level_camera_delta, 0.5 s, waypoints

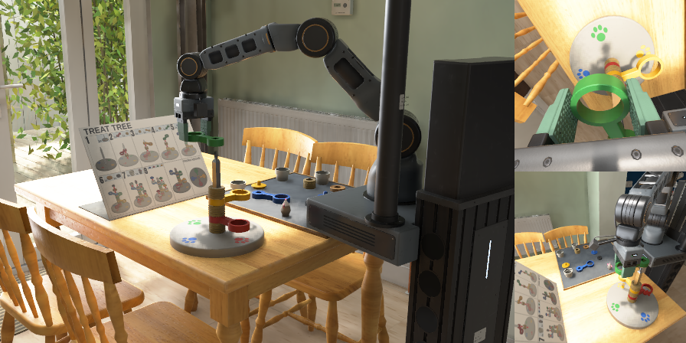R -171 310 1570, -1 100 0, 84 1 55, 56. Base. Camera 592, 0 25 97, 100 0 0

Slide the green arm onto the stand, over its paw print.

R500559499500499500490 B500500500
